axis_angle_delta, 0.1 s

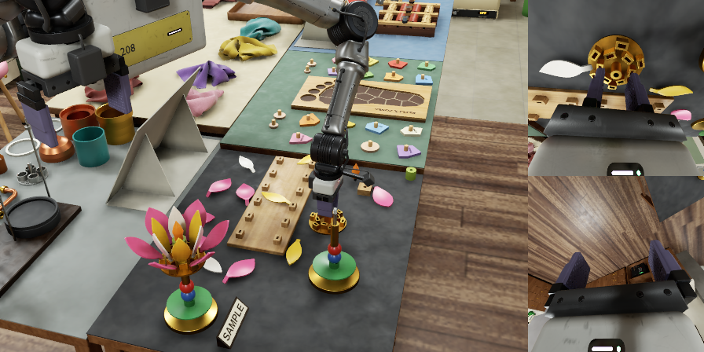R 469 -390 650, 0 0 -100, 0 100 0, 94. L 328 289 54, 0 0 -100, 34 -94 0, 34. Base. Camera 1073 -701 975, -58 60 -55, 74 68 -5

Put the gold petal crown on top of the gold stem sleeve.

right position: 0.0 0.0 0.0
left position: 0.1 0.0 -0.9
base: 0.0 0.0 0.0
